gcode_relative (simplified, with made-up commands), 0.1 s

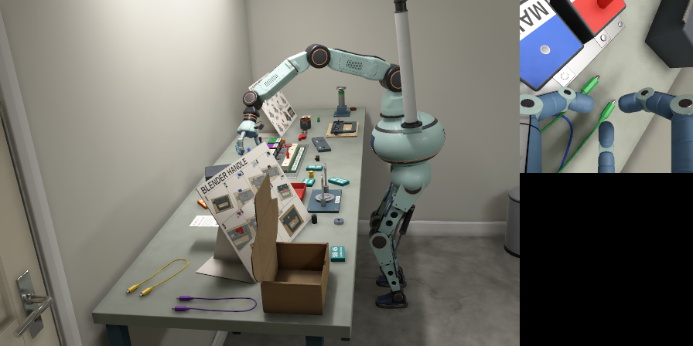R 627 365 919, 9 60 -80, 92 27 30, 30, tips 0 -23 133, 20 11 133, -20 11 133. Base. Camera 45 2482 1629, 22 -91 -34, -97 -21 -9

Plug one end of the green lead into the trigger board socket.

G91 G1 X-0.3 Y0.6 Z-0.5 A-0.1 B0.2 C0.0 S30.0
